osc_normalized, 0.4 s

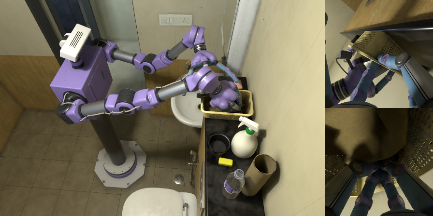R 892 -185 1437, 58 17 -80, 61 56 56, 5, tips 0 -12 181, 14 0 184, -1 12 183, -8 0 183. L 764 -116 1469, 35 -79 -50, -3 53 -85, 3, tips 0 11 179, 127 0 171, 0 -12 180, -127 0 171. Camera 734 -908 2383, -15 57 -81, 98 19 -6

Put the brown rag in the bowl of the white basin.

[-0.045, -0.026, 0.228, 0.015, -0.080, -0.008, 1.00, 0.000, 0.058, -0.037, -0.088, 0.000, -0.066, -0.001, -0.091, -0.066, 0.085, -0.001, -0.070, 0.000, 0.000, 0.000, 0.000, 0.000, 0.000, 1.00, 0.000, 0.000, 0.000, 0.000, 0.000, 0.000, 0.000, 0.000, 0.000, 0.000, 0.000, 0.000]
